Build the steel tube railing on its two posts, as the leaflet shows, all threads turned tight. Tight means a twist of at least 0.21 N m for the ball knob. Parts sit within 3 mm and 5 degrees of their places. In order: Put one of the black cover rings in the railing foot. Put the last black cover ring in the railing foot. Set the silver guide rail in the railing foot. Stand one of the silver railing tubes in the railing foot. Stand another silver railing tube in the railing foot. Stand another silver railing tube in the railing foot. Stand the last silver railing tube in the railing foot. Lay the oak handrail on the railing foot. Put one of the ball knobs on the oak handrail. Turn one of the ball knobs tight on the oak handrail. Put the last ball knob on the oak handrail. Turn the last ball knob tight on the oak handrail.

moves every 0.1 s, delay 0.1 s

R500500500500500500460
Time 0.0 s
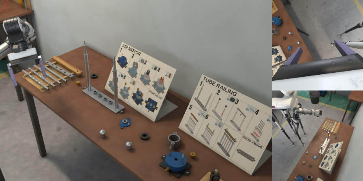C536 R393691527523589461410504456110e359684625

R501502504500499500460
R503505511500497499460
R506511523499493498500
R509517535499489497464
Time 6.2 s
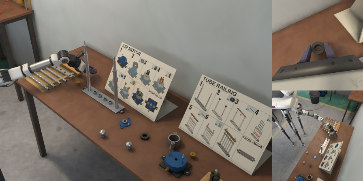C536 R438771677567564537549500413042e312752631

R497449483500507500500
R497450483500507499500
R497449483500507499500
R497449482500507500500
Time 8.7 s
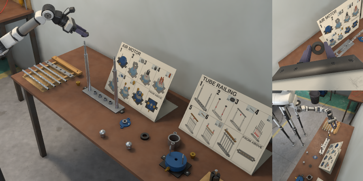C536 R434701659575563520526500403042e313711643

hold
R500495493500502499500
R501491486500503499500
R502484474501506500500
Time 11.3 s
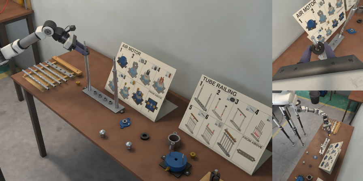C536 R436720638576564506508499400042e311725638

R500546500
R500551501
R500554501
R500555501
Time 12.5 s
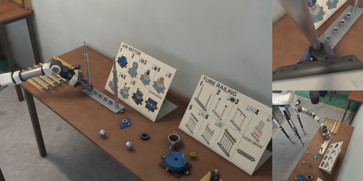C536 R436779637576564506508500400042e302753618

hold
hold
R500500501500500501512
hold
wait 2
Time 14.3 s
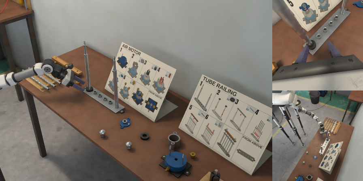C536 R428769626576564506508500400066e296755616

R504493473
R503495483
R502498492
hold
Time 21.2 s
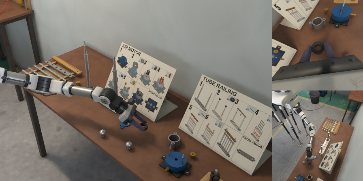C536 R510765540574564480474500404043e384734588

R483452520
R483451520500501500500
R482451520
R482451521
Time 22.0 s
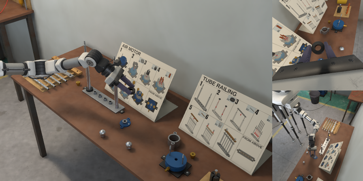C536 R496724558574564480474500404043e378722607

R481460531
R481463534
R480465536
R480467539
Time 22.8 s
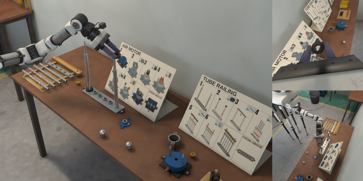C536 R479692591574564479474499404043e365707625

R497510509
R500513502
R500506501
R500501500
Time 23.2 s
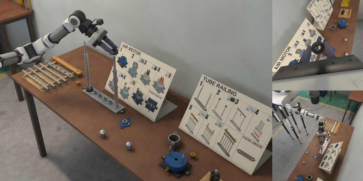C536 R477694595574564479474499404043e363710626

hold
R500501499
hold
hold
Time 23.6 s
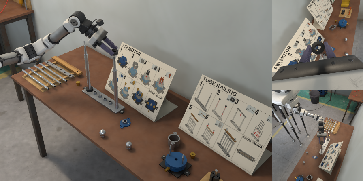C536 R477695595574564479474499403043e363710626

hold
R500506500
R500513500
R501525501
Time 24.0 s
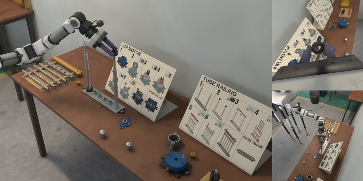C536 R477697595574564480474499403043e362711626

R501534501e493524496
R500539501e491527495
R500539500e491526494
R500534500
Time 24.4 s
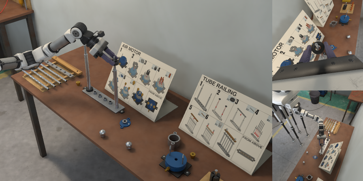C536 R477713595574564479474499404043e358723623

R500531500
R499533500
R500538500
R500545500
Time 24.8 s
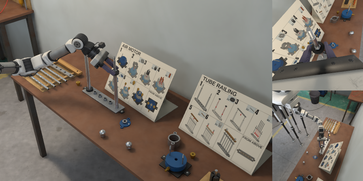C536 R477726594574564479474499404043e355729622

R500551501
R500554501
R500555500
R500555500
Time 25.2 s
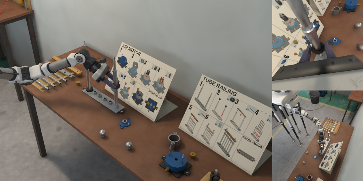C536 R477748594574564479473499404043e350740617

R500554500
R499550500
R499543501
R500533501
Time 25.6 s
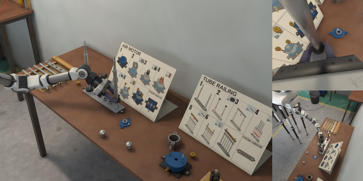C536 R477770594574564479473499404043e345750611

R500523500
R500514500
R500507500
R500503500500499500500
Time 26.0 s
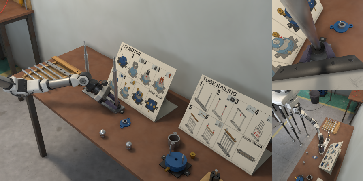C536 R477780594574564479473499404043e343754608

hold
hold
R500500500500500500511
hold
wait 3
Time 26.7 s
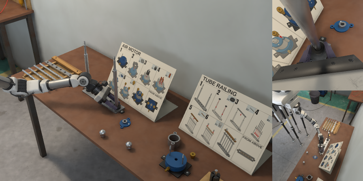C536 R477780594574564479474499404043e343754607

hold
hold
hold
R495496502
R488491503500500501492
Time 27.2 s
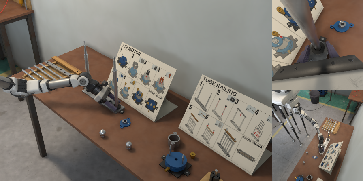C536 R477780594574564479474499404054e343754607

R477484506
R468480509501501500500
R460482512501502501500
R454486514501503502500e467509500
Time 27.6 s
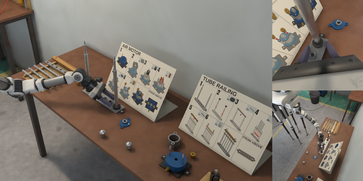C536 R466773597574565480473500404049e332756609

R450489516501503503500e465508498
R450491518501503504500e465505498
R452492521502504504500e467501501
R454494525502505504500
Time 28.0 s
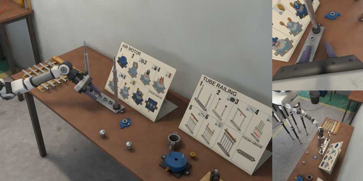C536 R447768604571567478470500404046e321759608

R458494530502505505500
R461494535503505506500
R464496539503506506500
R467497543503507506500
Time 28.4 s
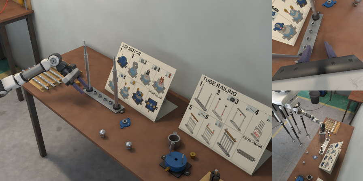C536 R430765616565572476464502407046e309756611

R469497544503507506500
R469496545503506506500e490480518
R469496545503506506500e492480517
R470497545504506506500e493477517
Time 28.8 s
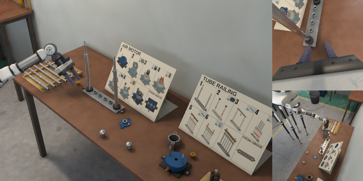C536 R416764635556579474455502411046e303748619

R470497545504506506500e494475517
R469497545504506506500e496475517
R469497545504506506500e497475516
R470497546504506506500e499474516
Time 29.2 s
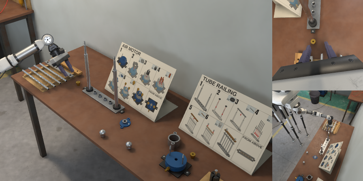C536 R401763657545585473445502416046e300735628

R470496546503506506500e502474515
R470496545503506506500
R470497545504506506500
R471499544504506506500
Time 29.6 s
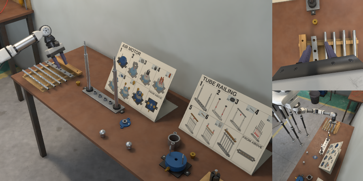C536 R389761675536590473439501421046e301727632

R476504536504505506500
R483512527503504504500
R492522515502502502500
R498529505501501501500
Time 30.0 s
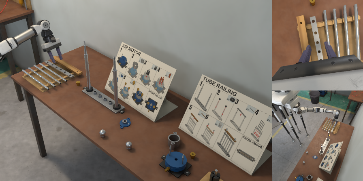C536 R379763690527593475432500426046e304718637

R501524500
R502515499
R501507500
R500503500
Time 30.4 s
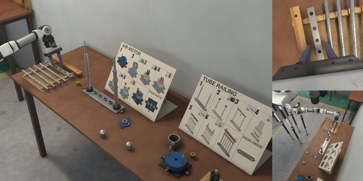C536 R379773691526593475432500427046e306720636

R500501500
hold
hold
R500503500
R500508500
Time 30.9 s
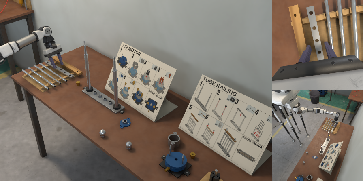C536 R378774691525594476432500427046e306721636

R500513500
R500515500
R500513500
R500509500
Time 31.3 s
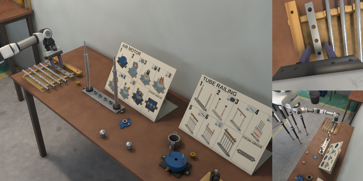C536 R378779691525594475432500427046e307722635

hold
hold
R500500500500500500465
hold
hold
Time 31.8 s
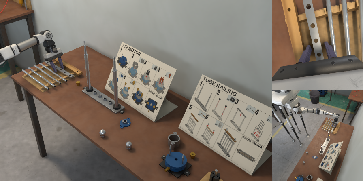C536 R378781691525594476432500427046e307723635

hold
hold
hold
hold
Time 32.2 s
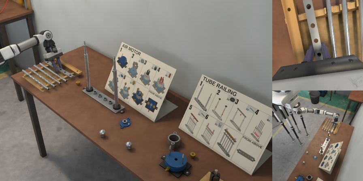C536 R378781691525594476432500427025e307723635

hold
R500492500
R500483499
R502470496
R505460491e494491503
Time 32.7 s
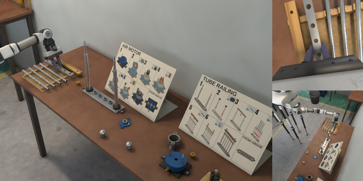C536 R379775691525594476432500427025e305721635

R510458481e494495502
R516462471
R519464466
R520464465499501500500
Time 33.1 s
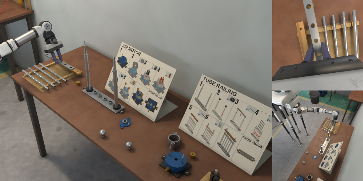C536 R384760682526594476432500427025e303720636

R520463465e499488504
R520464464e499482506
R520464464e501481506
R520464464500501500500e501475507
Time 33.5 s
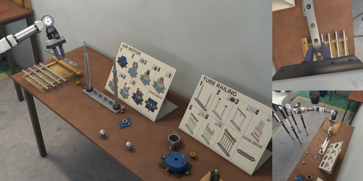C536 R393745667525594476432500427025e302716637

R520464465e505475507
R520464465499501500500e510479506
R521463464
R521464465e514473506
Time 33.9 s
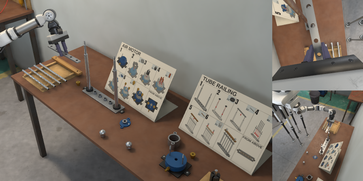C536 R402728650525594475431499428025e306704640

R522465466e513468505
R523466467e519471504
R527468469
R531471472500501500500
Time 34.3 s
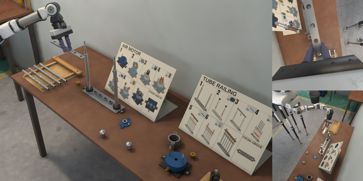C536 R411715637525594475431499428025e311694642

R534472475
R537474476499501499500
R541477479
R544479481
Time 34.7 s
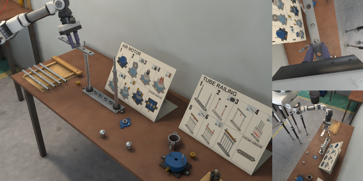C536 R426704626525593474430499429025e326685641

R546481483500501500500
R547482484
R545485485
R539490487500500499500
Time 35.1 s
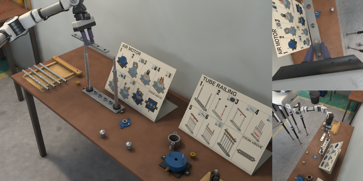C536 R446696619524593474429499429025e346677636

R524502492
R509512498
R501512502
R500505501
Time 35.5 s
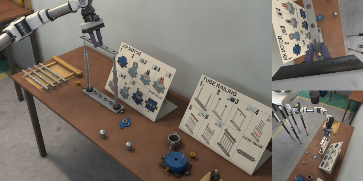C536 R455698616525593474429499429025e356675631

R500501500
hold
hold
hold
hold
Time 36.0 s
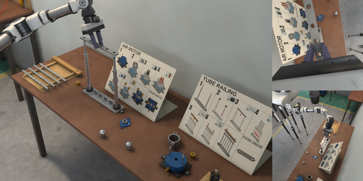C536 R455699616525593474429499429025e356676632

R499503500
R499507501
R499511501
R500512501
R500513500
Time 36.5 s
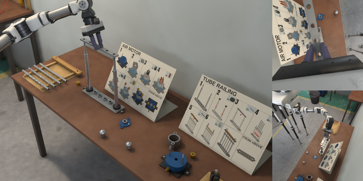C536 R455703616525593474429499429025e355678632

R500514500
R499516500
R499517500
R500521500
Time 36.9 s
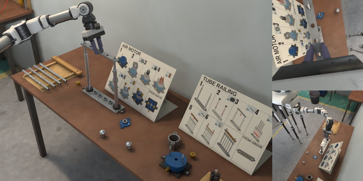C536 R455709616525593474429499429025e354682633

R500524500
R500522500
R499517500
R499511500
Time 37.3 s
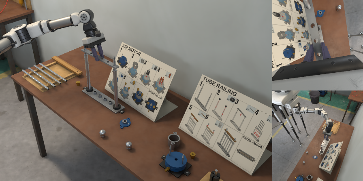C536 R455719616525593474429499430025e353687634

R500505500
R500502500
R500500500
hold
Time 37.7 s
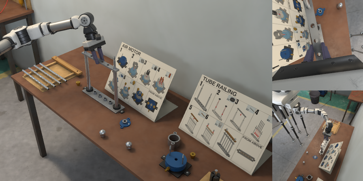C536 R455723616525593474429500430025e352689634

hold
R500501500500500500513
hold
hold
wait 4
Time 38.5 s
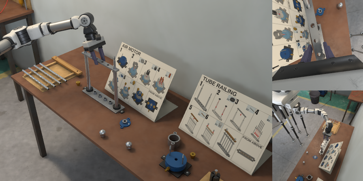C536 R455723616525593474429499430038e352689634

hold
R497490502
R492481504500500500495
R479479504503500502500e489490505
R465482502505500505500
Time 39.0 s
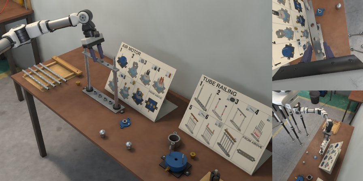C536 R452718617525594475429500429038e351687635

R454490499507500507500
R448498498508500509500
R448508501508501509500
R450516506508501509500
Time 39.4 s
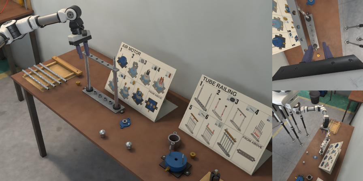C536 R433714617515598485429500429033e340683639

R453526511508500508500
R456531514507500508500
R457534515507500508500e467495503
R457535516507500508500e465493502
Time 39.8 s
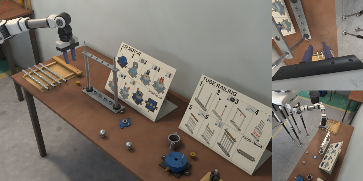C536 R413725622504600496429500430033e325684642

R457535516507500508500e467499501
R457535516507500508500
R458534516507500507500
R458533516507500507500
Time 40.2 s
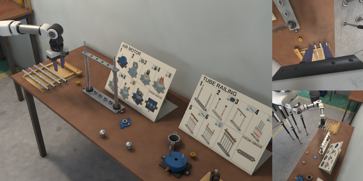C536 R394741629493599507429500430033e311683642

R458534516507500507500
R459534516507500507500
R464534514506500507500
R471535511505500505500
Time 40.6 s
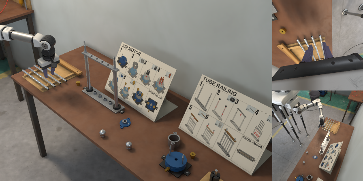C536 R376755636483597517429500430033e298685641

R482536508503500503500
R491534505
R497525503e499516499
R499515502e499511500
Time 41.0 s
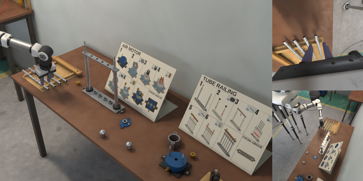C536 R369771639479596521428500430033e294692640

R499507501
R500503500
hold
R500501499
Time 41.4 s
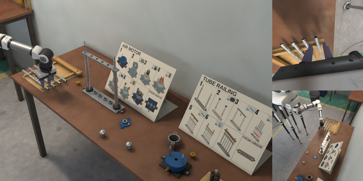C536 R369773639479596521428500430033e294693640

hold
hold
hold
R500503500
R500507500
